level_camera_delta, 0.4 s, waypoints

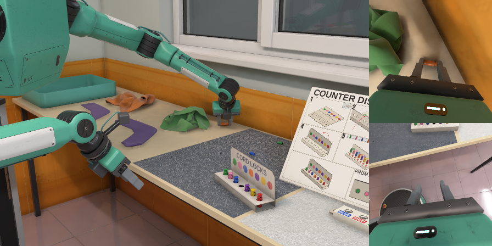R -139 438 967, 50 78 37, 59 0 -81, 49. L 160 536 1753, -1 81 58, 100 -2 4, 36. Camera 552, -1 29 96, 100 2 0

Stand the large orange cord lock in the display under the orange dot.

R500500500 L497463482500497500496
